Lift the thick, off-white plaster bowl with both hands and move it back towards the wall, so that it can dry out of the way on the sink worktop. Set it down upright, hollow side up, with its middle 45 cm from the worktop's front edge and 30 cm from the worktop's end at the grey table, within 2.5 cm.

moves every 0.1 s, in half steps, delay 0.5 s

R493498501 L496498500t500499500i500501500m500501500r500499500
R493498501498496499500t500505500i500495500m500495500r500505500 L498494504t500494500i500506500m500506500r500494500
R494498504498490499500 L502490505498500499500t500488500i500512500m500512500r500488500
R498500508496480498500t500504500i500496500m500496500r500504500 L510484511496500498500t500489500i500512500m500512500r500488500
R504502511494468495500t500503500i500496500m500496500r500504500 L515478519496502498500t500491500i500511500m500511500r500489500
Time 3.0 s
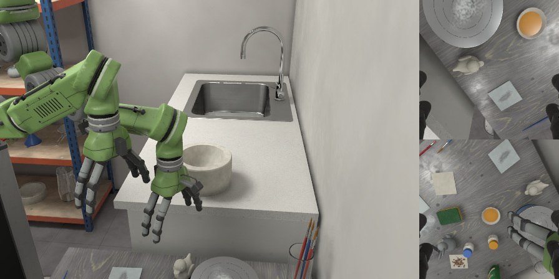C527 R448617418500600500563500578126t518426647i518574647m482574647r482426647e377582434 L476649435500600500437500422126t518574647i518426647m482426647r482574647e415590483

R508504515490456493500t500503500i500496500m500496500r500504500 L523470527494502499500t500494500i500511500m500511500r500489500
R511504519487446494500t500503500i500496500m500496500r500504500 L531462533494502499500t500495500i500511500m500511500r500489500
R516502523486438493500t500503500i500496500m500496500r500504500 L533458538493502497500t500495500i500511500m500511500r500489500
R517504524484434492500t500503500i500496500m500496500r500504500 L535454542493502497500t500493500i500511500m500511500r500489500
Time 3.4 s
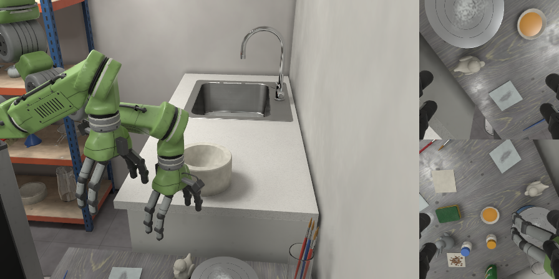C527 R449617419501600498554501584121t518431647i518568647m482568647r482432647e377582435 L479647436500600498437499422107t518562647i518439647m482439647r482561647e416590484

R518502527482432491500t500503500i500496500m500496500r500504500 L534454545493502497500t500492500i500511500m500511500r500489500
R521500530479432492500t500503500i500497500m500497500r500504500 L534450545492504494500t500491500i500505500m500505500r500495500
R521498530479434492500t500503500i500497500m500497500r500504500 L531454546492504494500t500491500i500505500m500505500r500495500
R522496533478434491500t500503500i500496500m500496500r500504500 L532450549492504494500t500491500
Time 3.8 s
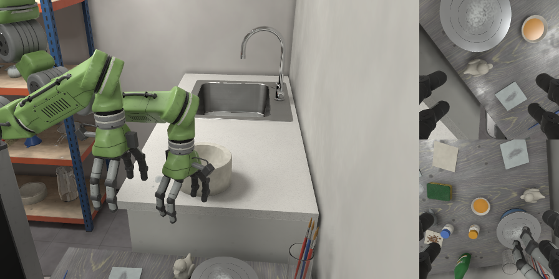C527 R453619423509599490514508599111t518436647i518563647m482563647r482437647e377586440 L486639444502600493436496423087t518555647i518452647m482452647r482548647e419587489

R521494535478434491500t500503500r500504500 L528450551494504495500t500501499i500505499m500505499r500495499e519486529
R520490536476434491500t500503500i500496500m500496500r500504500 L527452551494504495500t500492499i500517497m500517497r500483497e519486529
R520488541474436490500t500503500i500496500m500496500r500504500 L526452552495504493500t500499500i500501500m500501500r500499500e517484530
R519486543474438490500t500503500i500496500m500496500r500504500 L525452554495504493500t500491499i500507499m500507499r500493499e514484531
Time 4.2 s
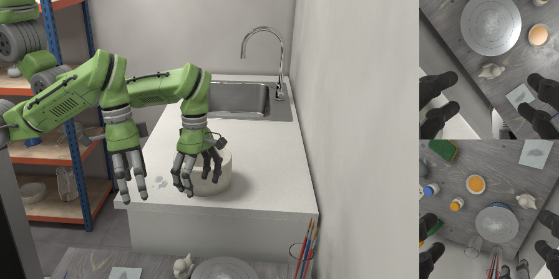C527 R460619429521596483464524590103t518440647i518559647m482559647r482442647e376591445 L495629454505599487434493425067t518543647i518460647m482460647r482540647e423584495

R519484544472438489500t500504500i500496500m500496500r500504500 L520452554495504493500t500500501i500492501m500492501r500508501e514484531
R518482546470440488500t500504500i500496500m500496500r500504500 L520450554495504491500e510484529
R514478549470442488500t500504500i500496500m500496500r500504500 L519452558495504491500t500503500e510484529
R513476551469442485500t500503500i500496500m500496500r500504500 L516452559495504491500e509484531
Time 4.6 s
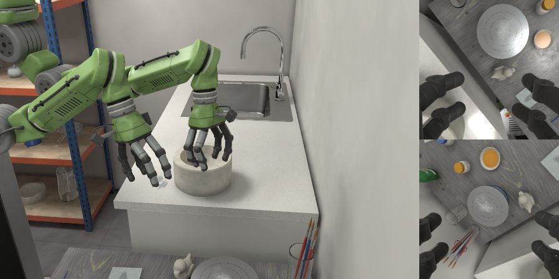C527 R466617438537591479429542556095t518444647i518554647m482554647r482447647e374597451 L502619465510598481431493428054t518538646i518469646m482469646r482532646e426580502

R511472552468444484500t500503500i500496500m500496500r500504500 L514450558496504489500e508484530
R509470555466446483500t500503500i500496500m500496500r500504500 L512450559498504490500e508484530
R506466556464446483500t500504500i500496500m500496500r500504500 L510452558498504490500e508484530
R503464559464448483500t500504500i500496500m500496500r500504500e491512509 L509452560498504490500e507488532
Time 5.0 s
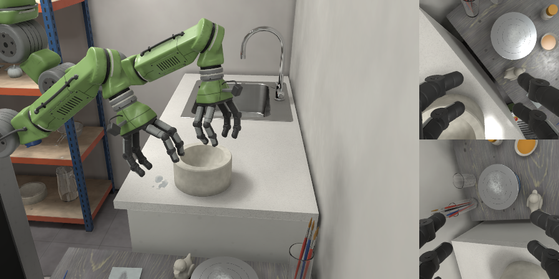C527 R470613447552583480418555515087t518448647i518550647m482550647r482451647e372602456 L506610476514596478429494430059t518538647i518463646m482463646r482537646e428577509

R500458560463450480500t500504500i500496500m500496500r500505500 L506452561499504488500
R495460560464454478500t500503500i500495500m500495500r500505500 L504454562499506488500
R493456561462456477500t500503500i500495500m500495500r500505500 L501454563499504488500
R488450561461456475500t500504500i500495500m500495500r500505500 L499452562501504489500
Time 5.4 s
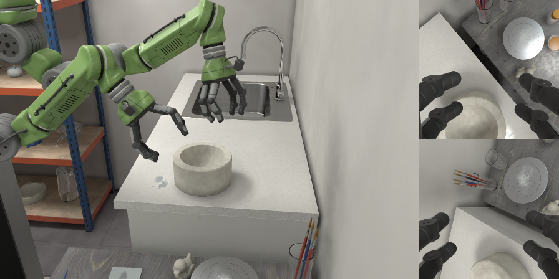C527 R474607460568572486429561466078t518452647i518546647m482546647r482455647e368607461 L510599489521595475426498433060t518538646i518463646m482463646r482538646e428574517

R483450563461458475500t500504500i500495500m500495500r500505500 L497452561502506487500
R481446562462462473500t500505500i500495500m500495500r500505500 L495452560502504487500
R478444560463464471500t500505500i500495500m500495500r500505500 L494454559502504487500
R473444556463466471500t500505500i500495500m500495500r500505500 L492456558503504488500
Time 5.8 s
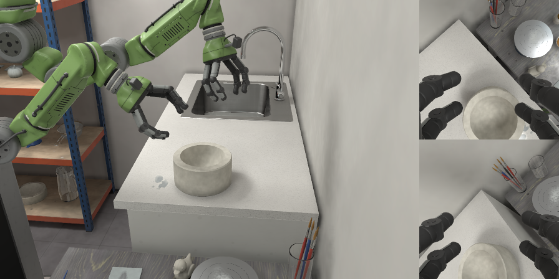C527 R474597473582557494458554427069t518456647i518540647m482540647r482461647e364611466 L512589503528592473424504435060t518538646i518462646m482462646r482538646e428571524

R472446553465470472500t500505500i500495500m500495500r500506500 L490458553503504490500
R471450546470476474500t500505500i500494500m500494500r500506500 L488462548503504490500
R472454540476480477500t500505500i500494500m500494500r500506500 L489468541504504491500
R476462531479484479500t500506500i500494500m500494500r500506500 L491474533503502493500
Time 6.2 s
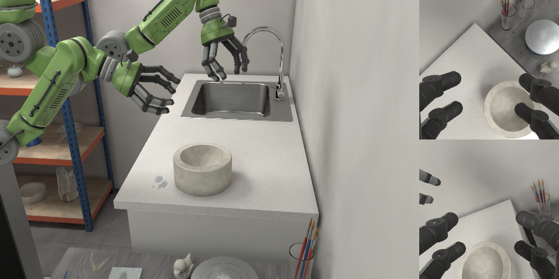C527 R470584489593537508496531405056t518463647i518534647m482534647r482467647e360615469 L513578518536589472422513439060t518538646i518462646m482462646r482538646e427568531

R482472523485490484500t500506500i500494500m500494500r500506500 L491480522
R487482514491494491500t500506500i500494500m500494500r500506500 L493488514502500496500
R490490506495496496500t500506500i500494500m500494500r500506500 L495492506
Rt500506500i500494500m500494500r500506500
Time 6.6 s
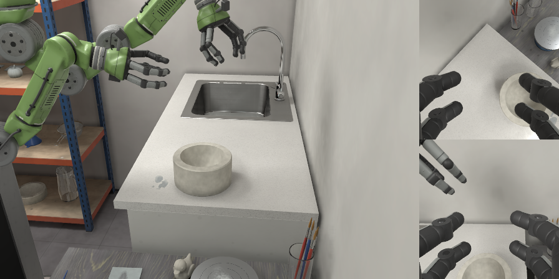C527 R466574499596524517515510402045t518468647i518528647m482528647r482473647e358618472 L511571527541587473421519441060t518538646i518462646m482462646r482538646e426565537

Rt500506500i500494500m500494500r500506500 L496498500
R496498498t500506500i500494500m500494500r500506500
Rt500506500i500494500m500494500r500506500
Rt500506500i500494500m500494500r500506500
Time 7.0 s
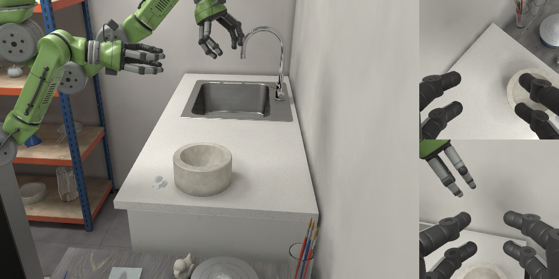C527 R463570502596518521521500402030t518476647i518521647m482521647r482480647e357618473 L511568531543586474422522442060t518538646i518462646m482462646r482538646e425564538

Rt500506500i500494500m500494500r500506500
R494498499t500506500i500494500m500494500r500506500 L492496498
R494496499t500506499i500494499m500494499r500506499 L490494497
R494496499t500506499i500495499m500495499 L492496498
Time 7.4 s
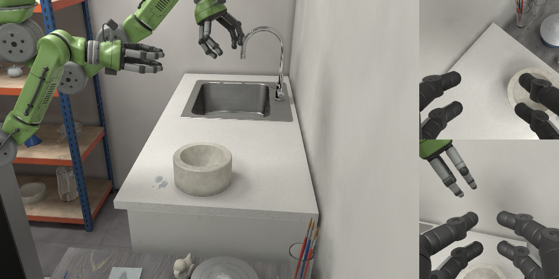C527 R463570502596517521521500402014t518484647i518514647m482514647r482488647e357618473 L511569531543586474422522442060t518538646i518462646m482462646r482538646e425564538

Rt500501500i500497499m500497499
Rt500507497i500489495m500488495r500513495
Rt500509496i500485493m500485493r500516493
R496502500t500516492i500477487m500476486r500524486 L496500500
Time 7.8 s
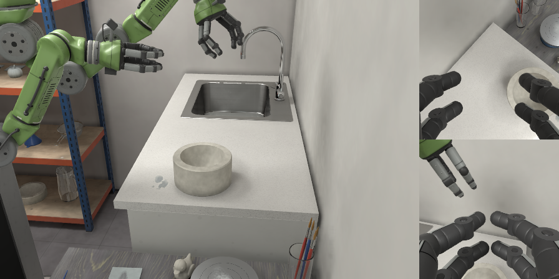C527 R463569502596518521521500402000t518492647i518507647m482508647r482494647e357618473 L510568531543586474422522442060t518538646i518462646m482462646r482538646e424564538

R496508500t500508496i500487494m500485493r500514493e500508500 L496506500e504508502
R496516500t500502499i500497499m500495498r500505498e502516501 L496514500e504516502
R496522498t500501499r500504498e504524502 L496522498e504524502
R498530499e502532501 L496530498e504532502
R498538499i500497498m500495497e500538500 L496538498e504540502
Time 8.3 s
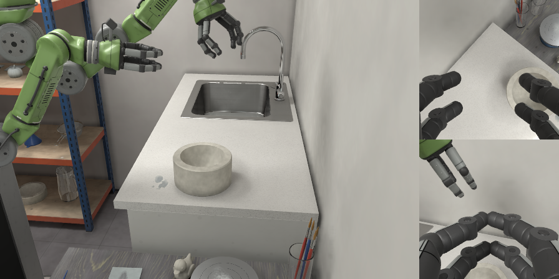C527 R463570502596518521521500402000t518494646i518504646m482506647r482496647e356619473 L510568531543586474422522442060t518538646i518462646m482462646r482538646e424564538

R496546500r500505497e498542499 L496546500e504546502
R496548500r500504497e496546500 L496548500e502548501
R496544500m500496498e498544499 L496544500e504546502
R496538500r500504498e502540501 L496540500e504542502
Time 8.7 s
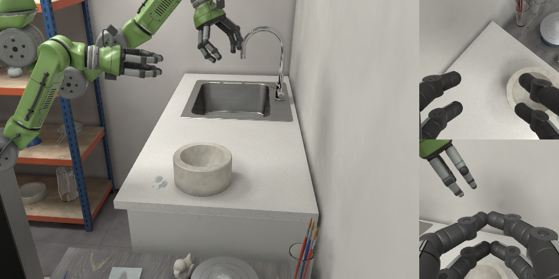C527 R463575502596517521521500402000t518492646i518505646m482507647r482495647e356624473 L510574531543586474422522442060t518538646i518462646m482462646r482538646e424569538

R496536500e502538501 L496536500e504540502
R496538500e500538500 L496536500e504540502
R496536498e500538500 L496536500e504538502
R496538498e502538501 L496538498e504538502
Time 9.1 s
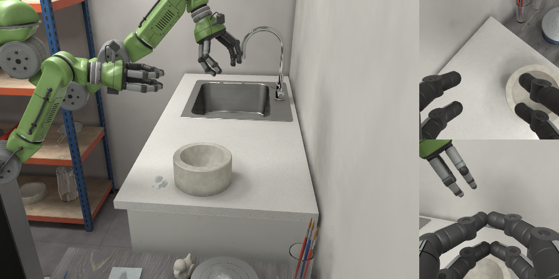C527 R463586502596518521521500402000t518492646i518505646m482507646r482494646e356634473 L510584531543586474422522442060t518538646i518462646m482462646r482538646e424580538

R496536498e502538501 L496538498e504538502
R497536501e502538501 L496536500e504538502
R497538501e502538501 L496538500e504540502
R496538500e502540501 L496538500e504540502
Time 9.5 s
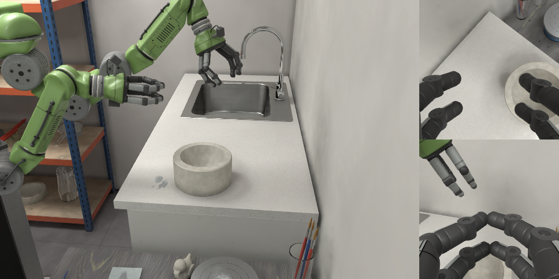C527 R463595502596517521521500402000t518492646i518505646m482507646r482494646e356643473 L510594531543586474422522442060t518538646i518462646m482462646r482538646e424589538

R496540500e500542500 L496540500e504542502
R496538498r500504498e502540501 L496538498e504540502
R496540498e500540500 L496538498e504542502
R496538498e500540500 L496538500e504540502
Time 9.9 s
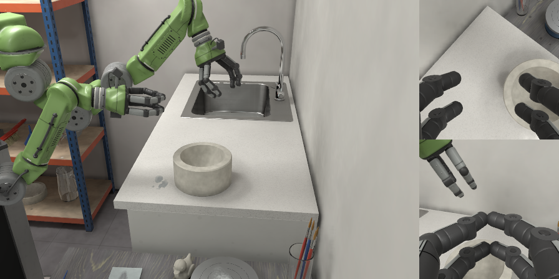C527 R463604502596518521521500402000t518492646i518505646m482507646r482494646e356651473 L510603531543586474422522442060t518538646i518462646m482462646r482538646e424597538

R497536501e502538501 L496536500e504538502
R497538501e502538501 L496538500e504540502
R496536500e502538501 L496536498e504538502
R496536498e502538501 L496536498e504538502
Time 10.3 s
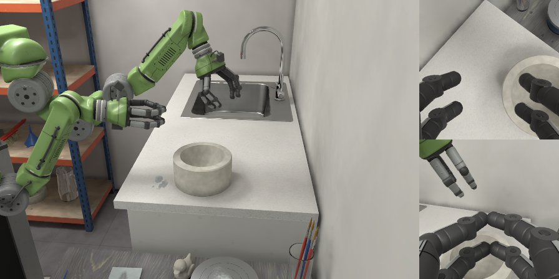C527 R463614502596518521521500402000t518492646i518505646m482507646r482494646e356661473 L510612531543586474422522442060t518538646i518462646m482462646r482538646e424607538

R496536498e502538501 L496536500e504540502
R497542501e500542500 L496540500e504542502
R497542501e500542500 L496540500e504542502
R497540501m500497499e500540500 L496538500e504540502
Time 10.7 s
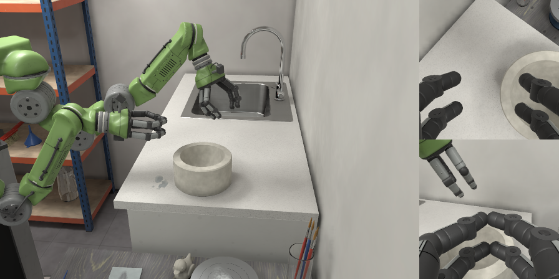C527 R463622502596517521521500402000t518492646i518505646m482507646r482494646e356669473 L510621531543586474422522442060t518538646i518462646m482462646r482538646e424615538

R496536498r500503499e502538501 L496536500e504538502
R496538498e502540501 L496538498e504540502
R496536498m500497498r500503498e502540501 L498538499e504540502
R497534501e504538502 L498534499e504536502
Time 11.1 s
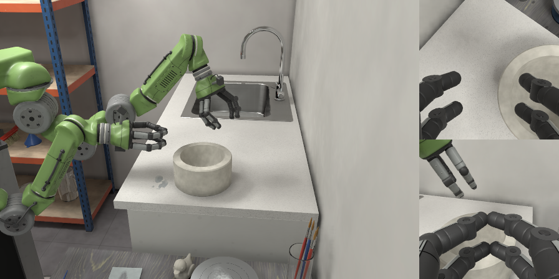C527 R463630502596518521521500402000t518492646i518505646m482507646r482494646e356679473 L510629531543586474422522442060t518538646i518462646m482462646r482538646e424625538

R497528501e505534503 L496528500e504532502
R496520500e504526502 L496518500e504524502
R496512498e502514501 L496510500
hold
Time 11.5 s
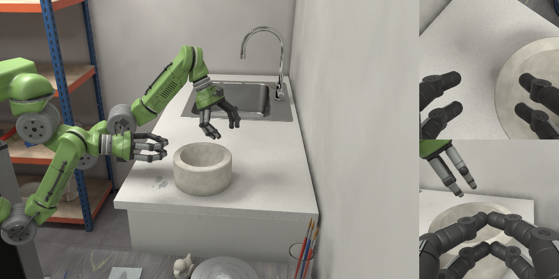C527 R463639502596518521521500402000t518492646i518505646m482507646r482494646e356687473 L510638531543586474422522442060t518538646i518462646m482462646r482538646e424633538

hold
hold
hold
hold
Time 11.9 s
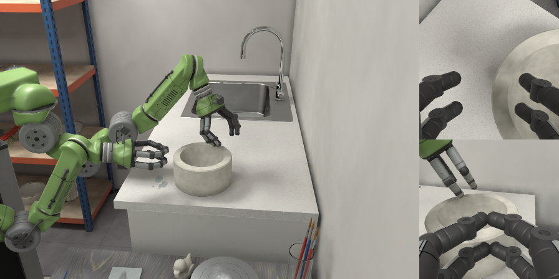C527 R463644502596517521521500402000t518492646i518505646m482507645r482494645e357693473 L510643531543586474422522442060t518538646i518462646m482462646r482538646e425639538

R495498496498500499500 L495498496
R495498491 L494498490
R494504488 L491502487500502500500
R495514487 L490510484
R496524489 L491520487
R499534493 L492526489
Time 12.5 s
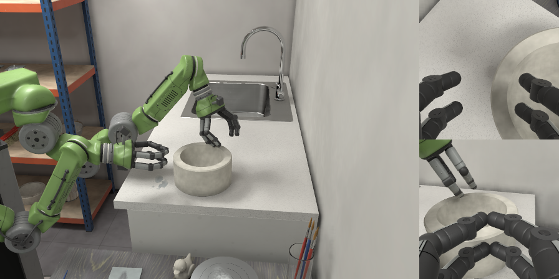C527 R463644502596517521521500402000t518492646i518505646m482507645r482494645e357693473 L510643530543586474422522442060t518538646i518462646m482462646r482538646e424639538

R503540499 L493532492
R505542503 L492534494
R507538503 L493534497
R510534507 L495532497
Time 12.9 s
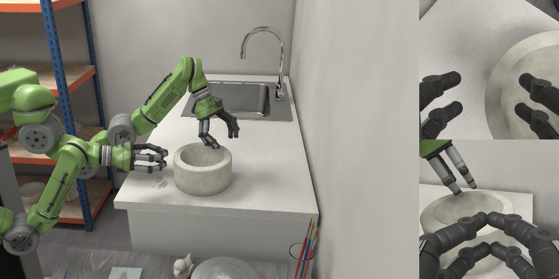C527 R462646500596517521521500402000t518492646i518505646m482507645r482494645e355696471 L509645528543586474421522442060t518538646i518462646m482462646r482538646e423641537

R512530508 L495526497
R512522508 L491518496
R514514509 L486512493
R513506511 L482506491
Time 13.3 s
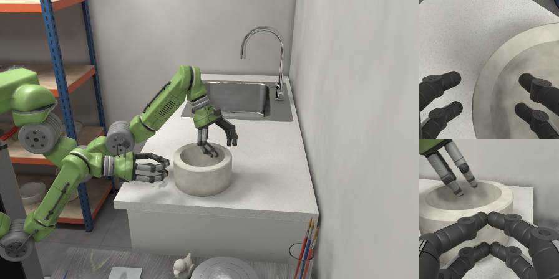C527 R464656500596517521521500402000t518492646i518505646m482507645r482494645e351699470 L508653526543586474421522442060t518538646i518462646m482462646r482538646e421648536

R511500510 L481502493
R512498508t500504498i500491496m500492496r500509496 L484500492
R513498506t500511494i500479488m500480489r500520489 L485498490m500505500
R513498506t500517490i500468479m500470480r500530480 L485498490i500509500m500509500
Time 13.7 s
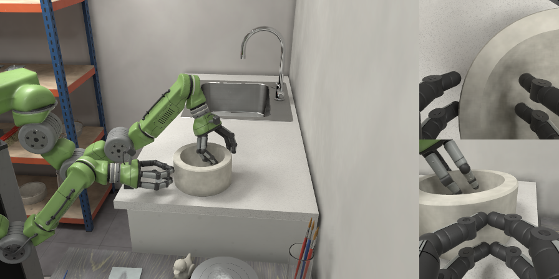C527 R467661501596518521521500402000t518492646i518505646m482507645r482494645e351700470 L507658525543586474421522442060t518538646i518462646m482462646r482538646e420653535

R512498508r500530480 L486498491i500513499m500513499
R511498510m500470481 L486498491i500517499m500517499
R511498510i500467480r500530481 L487498489i500521499m500520499
R511498510t500495504i500498501m500501502r500499502 L489496490i500525499m500524499
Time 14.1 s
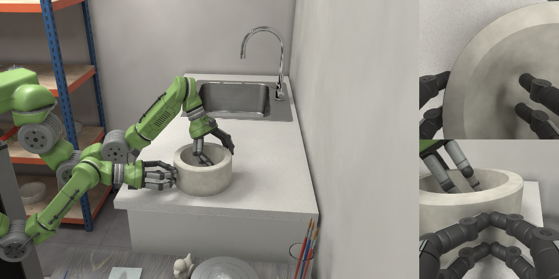C527 R469662503596517521521500402000t518497643i518507646m482506645r482495645e351699471 L504658524543586474421522442070t518538646i518452647m482453647r482538646e418654534

Rm500500502 L489496490i500529498m500527498
Rt500496504 L487496489i500531497m500530497
R511496510t500496504m500497500 L488494488i500534496m500532496
R511492510i500496501 L488490488i500537496m500535496
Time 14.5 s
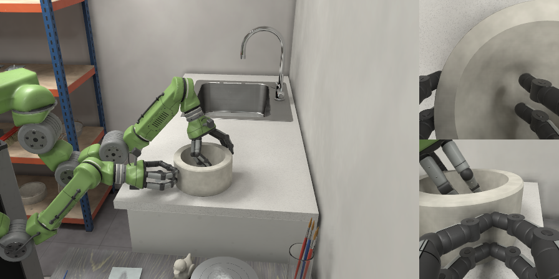C527 R470662503597516520520500402000t518498642i518508645m482505644r482496644e351699471 L502659524543587474422522442075t518538646i518447646m482448646r482538646e417654534

R511484510t500495504r500502500 L488482488i500539494m500536495
R511474510t501500501i500488496m500486494r500512495 L488472488i500541493m500538494e505490498
R510456511t501508496i500474488m500474486r500524487 L489456486i500542492m500538493
R509442513t501514491i500464479m500465477r500532478 L487440485i500543491m500538492
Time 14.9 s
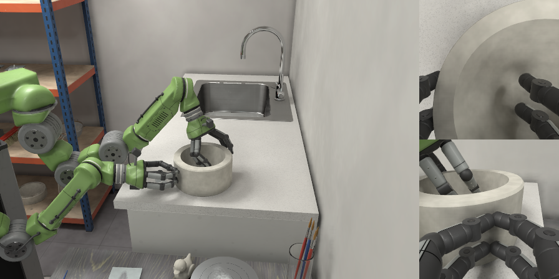C527 R470662503597516520520500402000t518501643i518511646m482508647r482494647e351699471 L502659524543587474422521442075t518538646i518447646m482449646r482538646e416654534

R506436514 L485430486i500543490m500538490
R506436516r500530480 L486428487i500543489m500537490
R507446517t500512492i500464481 L487436485i500542488m500536489
R510460516 L487448485i500541488m500535489
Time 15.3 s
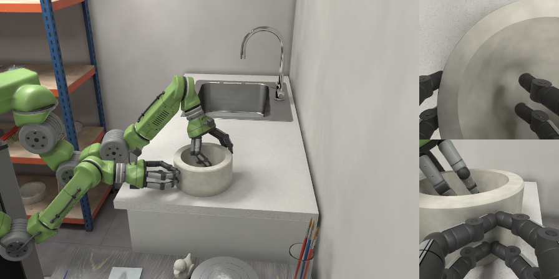C527 R471659502597517519519500402000t518503642i518514647m482507647r482497646e353698471 L503656524541587474422520441070t518538646i518452647m482455647r482538646e418651535

R511476514 L485464484
Ri500464481 Li500540488
Lm500533490
Li500540488
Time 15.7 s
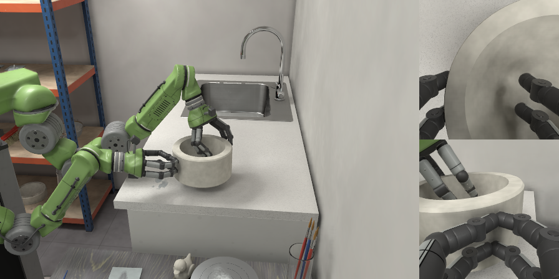C527 R470648502597516519519501402000t518504642i518513645m482507647r482498645e358692473 L503646525541587474422520441065t518538646i518458647m482460647r482538646e419642535

R512494517 L485478484
R519494525 L492478489i500540488m500532490
R530494534t500511493 L503478499500502496500
R548496548496490503500 L517478515
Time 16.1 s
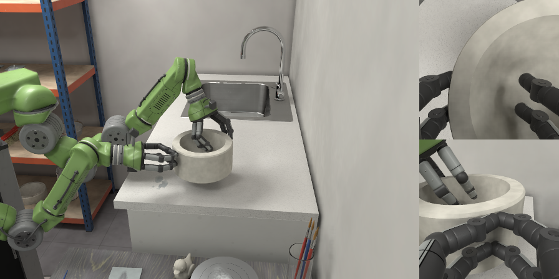C527 R470645502597516518518501402000t518504641i518513645m482507647r482497645e358691473 L504644525541587475422520441063t518538646i518459647m482462647r482538646e419640535

R563496559496488503500 L529478527499500493500m500531490
R568496566497488501500 L537478533499498493500
R568494571497488501500 L539478534501498494500
R568496571497488501500t500508495i500467484m500469480r500526483 L540480537
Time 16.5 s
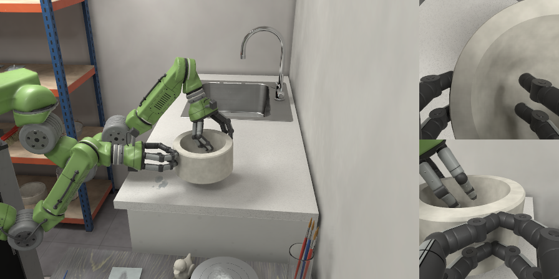C527 R472645504597516518518501402000t518505641i518514645m482507647r482498645e359690474 L505644527541588475422519440063t518538646i518460647m482463647r482538646e421639536

R568496571497488501500t500501499i500476491m500478488r500516490 L541482535502500492500
R568502571497488501500t500494503i500486497m500489494r500506496 L541488535502498492500
R563506568497488501500t500490504i500492499m500495497r500499499 L540494533502498492500
R550508562497488501500t500494503i500486498m500488494r500505498 L536500526502500492500i500542487
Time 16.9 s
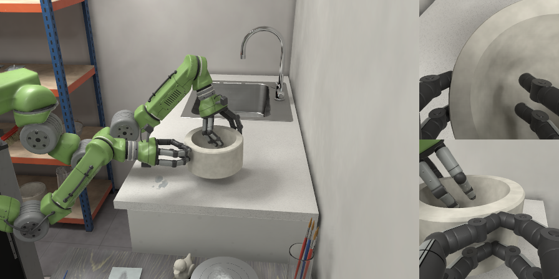C527 R485646513596516522522500402000t518506640i518514645m482507647r482498645e365681478 L516644538541588476424519437064t518538646i518459647m482462647r482538646e428634542

R537506551t500502499i500473490m500475486r500517491 L531504519502500492500
R525510541498490499500t500510494i500462481m500465477r500527482 L517508510
R514512531r500527482 L506510501
R503514521497492501500t500509495i500463482r500527482 L498508490503502495500
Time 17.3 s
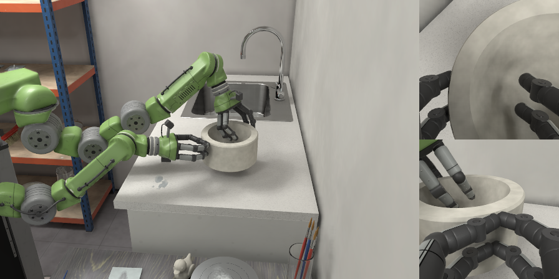C527 R498649524595517525526500403000t518505640i518516645m482509647r482498644e371667482 L528647551542588477427519435064t518538646i518458648m482462647r482538646e435628548

R494510517m500466478 L491506482t500503501i500538489m500527492r500504501
R491510514r500527483 L488504479t500504500i500536489m500526492r500504500
R490508515t500509496m500465478r500528483 L490500480t500503500m500525492
R491516514i500463482 L491498482i500536490m500524493
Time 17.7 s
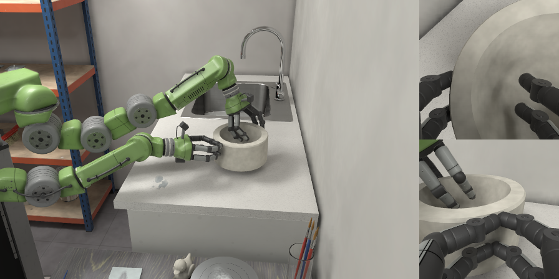C527 R505654530595516528528501404000t518506639i518515644m482508647r482499643e374655483 L535652557544587478428519433063t518538646i518459647m482463647r482538646e438627551

R489522513t500509495 L494498484i500536490m500524493r500501500
R489524510t500503498i500470488m500472485r500519489 L498500486i500536490m500524494
R491522509t500497501i500480494m500482491r500510495 L501502489m500522494
R493514505t500490504i500491499m500493497r500500499 L503502493m500520495
